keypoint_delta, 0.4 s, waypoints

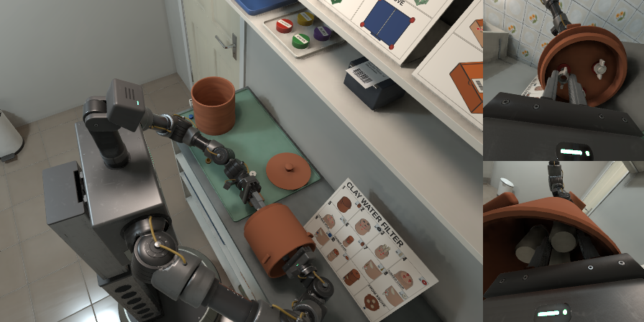R 158 1165 497, -49 6 87, 54 -76 36, 51. L 87 1175 627, 48 -7 -87, -16 97 -16, 21. Base. Camera 1317, 1 81 58, 100 -1 0

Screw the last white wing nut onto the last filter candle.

R499499501505492502495507496 L503499493505480504498520497 B500500500
